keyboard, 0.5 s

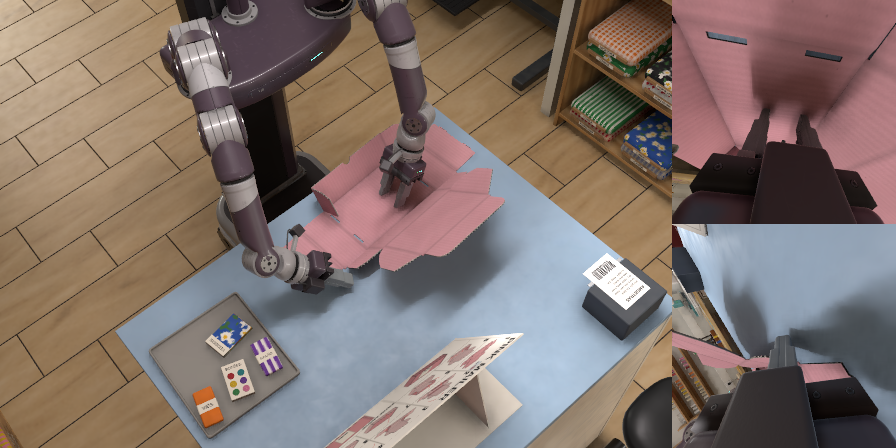R -85 1560 886, 75 65 13, -64 76 -9, 0. L 24 1565 1113, -27 93 -25, 67 -1 -74, 40. Base. Camera 1584, -6 83 55, 100 7 0

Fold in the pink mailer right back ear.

R> d11 f1 w8
